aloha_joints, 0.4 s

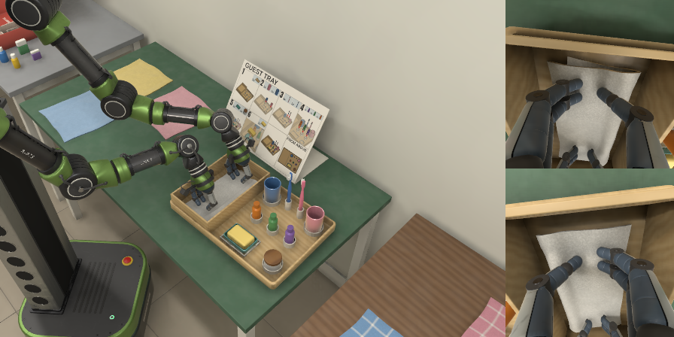R joints -35 20 68 -39 -79 -100, 547 25 33, 0 0 -100, -76 65 0, 21, tips 0 -19 146, 12 18 146, -12 18 147. L joints -2 23 64 28 -56 133, 656 154 35, 1 -1 -100, 77 -64 1, 20, tips 0 19 146, 12 -19 147, -12 -18 147. Torso joints 687. Base. Camera 764 -1028 1312, -3 69 -72, 100 5 0
[-0.041, 0.395, 1.116, 0.496, -0.974, 2.319, 0.16, 0.000, 0.019, 0.146, 0.012, -0.019, 0.147, -0.012, -0.018, 0.147, -0.614, 0.347, 1.186, -0.683, -1.379, -1.742, 0.16, 0.000, -0.019, 0.146, 0.012, 0.018, 0.146, -0.012, 0.018, 0.147, 0.687, 0.000, 0.000, 0.000]

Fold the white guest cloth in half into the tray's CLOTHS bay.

[-0.041, 0.388, 1.164, 0.484, -1.010, 2.341, 0.18, 0.000, 0.022, 0.146, 0.012, -0.020, 0.147, -0.012, -0.020, 0.147, -0.616, 0.341, 1.230, -0.685, -1.410, -1.763, 0.19, 0.000, -0.022, 0.145, 0.012, 0.021, 0.147, -0.012, 0.020, 0.147, 0.687, 0.000, 0.000, 0.000]
